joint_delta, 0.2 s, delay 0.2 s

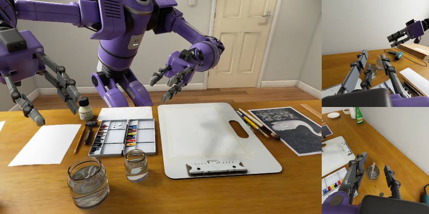R joints -40 83 66 93 119 -37 -21, 539 -632 240, 79 8 -61, 1 -99 -11, 60. L joints 95 25 -62 91 -142 11 -134, 588 -368 221, 25 -97 -5, -90 -25 36, 36. Torso joints 327. Camera 917 -748 416, -58 66 -47, 75 66 -1

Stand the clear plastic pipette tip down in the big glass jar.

done
